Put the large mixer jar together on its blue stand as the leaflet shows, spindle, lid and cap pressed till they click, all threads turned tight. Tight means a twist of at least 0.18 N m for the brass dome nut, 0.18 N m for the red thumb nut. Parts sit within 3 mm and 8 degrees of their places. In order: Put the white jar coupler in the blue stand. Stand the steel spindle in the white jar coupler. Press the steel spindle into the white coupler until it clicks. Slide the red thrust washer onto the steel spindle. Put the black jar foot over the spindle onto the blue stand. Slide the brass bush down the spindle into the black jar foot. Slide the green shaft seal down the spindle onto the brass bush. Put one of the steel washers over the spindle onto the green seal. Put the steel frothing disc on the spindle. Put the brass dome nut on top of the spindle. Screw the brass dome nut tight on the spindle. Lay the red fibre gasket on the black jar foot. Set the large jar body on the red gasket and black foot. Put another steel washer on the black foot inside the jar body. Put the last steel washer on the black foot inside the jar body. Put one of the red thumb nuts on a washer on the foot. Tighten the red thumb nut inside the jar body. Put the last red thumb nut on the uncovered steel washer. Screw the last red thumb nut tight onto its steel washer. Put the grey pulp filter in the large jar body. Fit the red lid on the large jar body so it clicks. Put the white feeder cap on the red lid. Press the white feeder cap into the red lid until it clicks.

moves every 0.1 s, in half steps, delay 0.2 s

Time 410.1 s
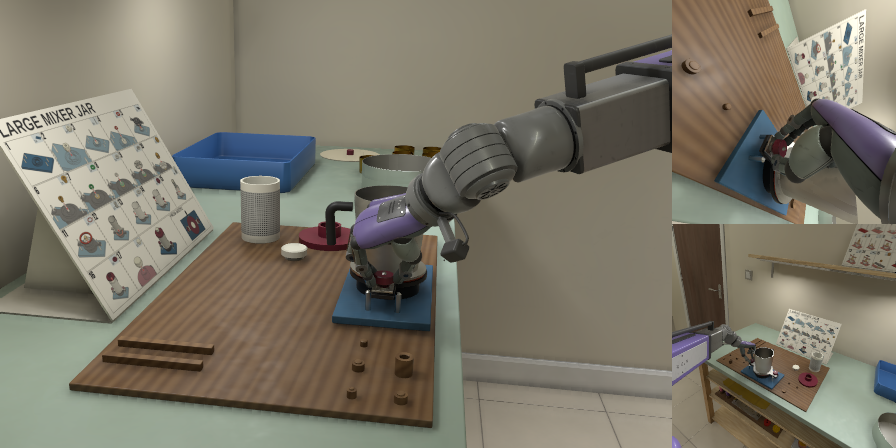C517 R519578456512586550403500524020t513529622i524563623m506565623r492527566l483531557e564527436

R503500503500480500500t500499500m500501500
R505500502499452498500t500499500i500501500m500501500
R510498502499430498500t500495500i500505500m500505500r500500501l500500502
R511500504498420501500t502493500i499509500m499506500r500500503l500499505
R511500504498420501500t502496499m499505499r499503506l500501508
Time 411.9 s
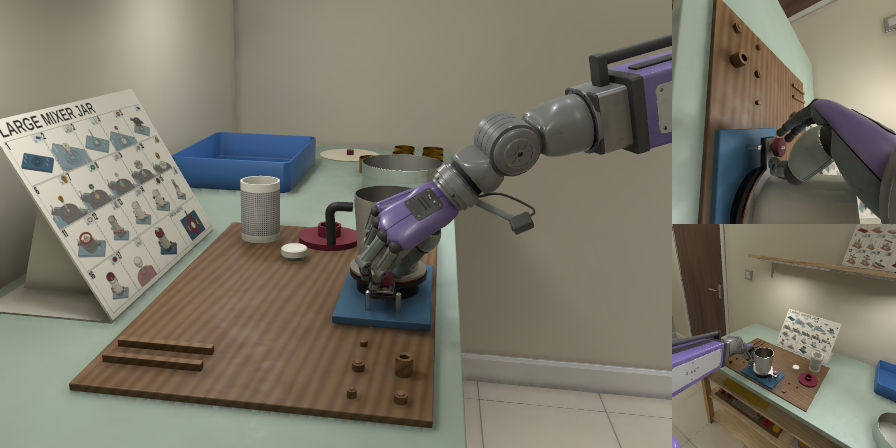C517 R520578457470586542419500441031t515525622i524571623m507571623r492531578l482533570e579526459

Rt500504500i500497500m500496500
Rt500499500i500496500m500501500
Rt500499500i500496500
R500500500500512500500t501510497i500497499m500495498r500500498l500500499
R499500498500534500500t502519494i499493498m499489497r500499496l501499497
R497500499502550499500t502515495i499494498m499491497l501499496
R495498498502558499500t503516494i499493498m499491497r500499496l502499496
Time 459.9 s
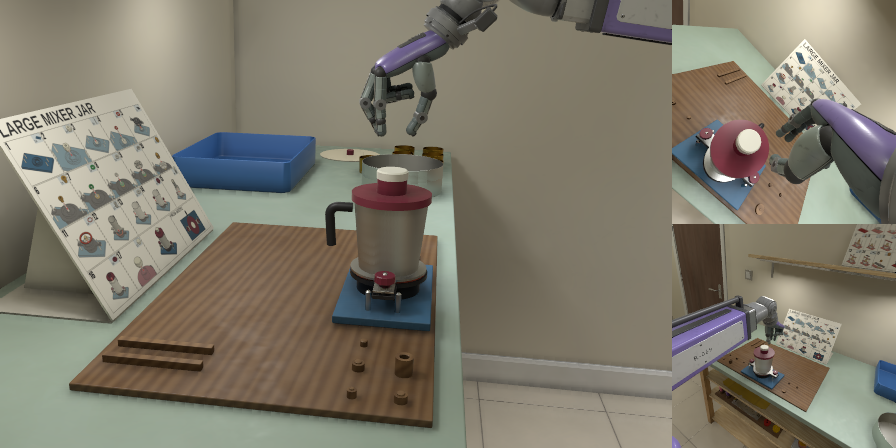C517 R524532489499600500400499498038t515523622i524575624m506577623r492530574l482531566e577487487

R510486557t500495499l500501502
R507494530l500500502
R503498512l500500502
hold
hold
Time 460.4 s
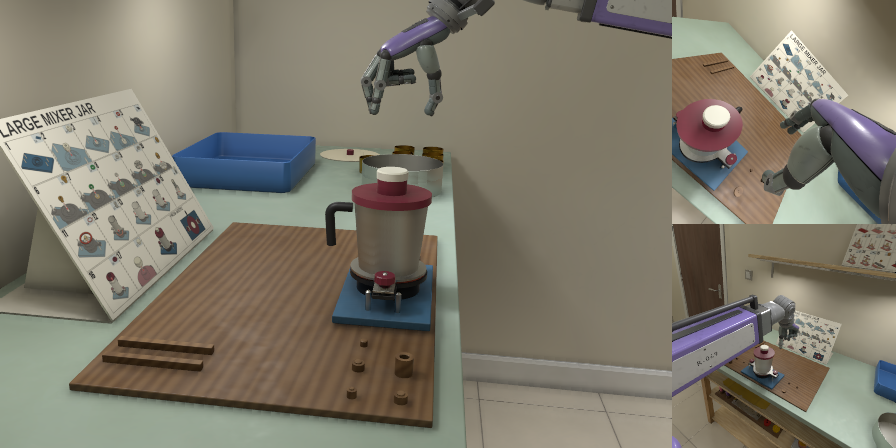C517 R527529505500600500400500498069t515505622i524590623m506590623r492532578l482533570e579483502

hold
hold
hold
hold
hold
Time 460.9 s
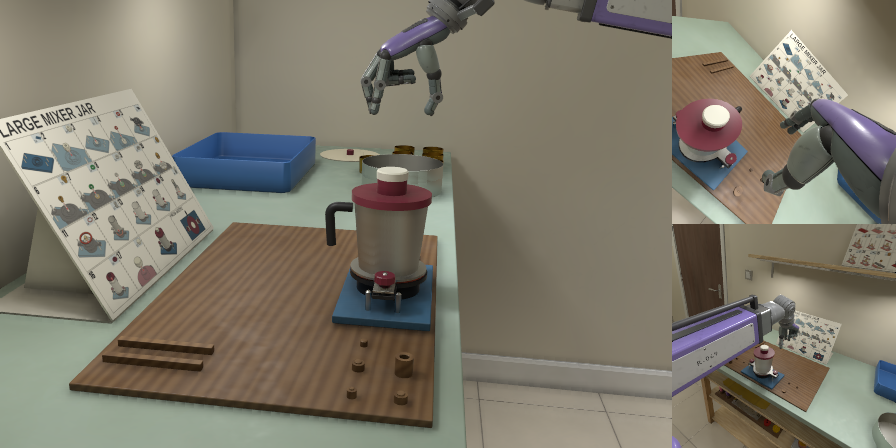C517 R527529505500600500400500498069t515505622i524590623m506590623r492532578l482532570e579483502

hold
hold
hold
hold
hold
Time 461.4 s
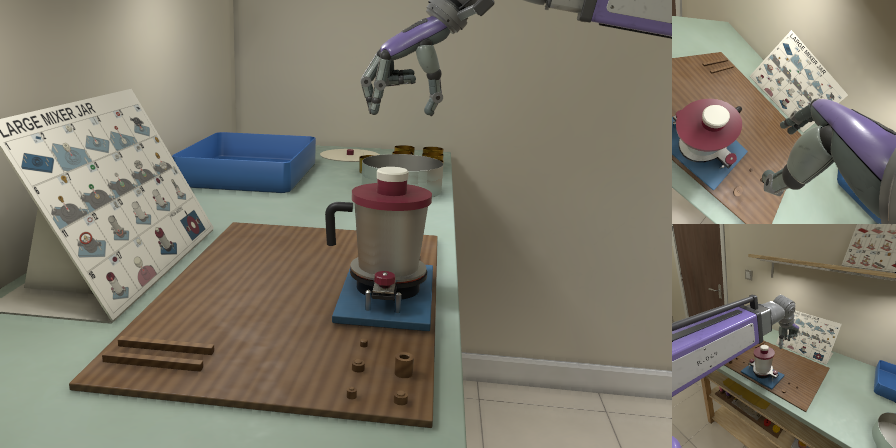C517 R527529505500600500400500498069t515505622i524590623m506590623r492532578l482532570e579483502

done
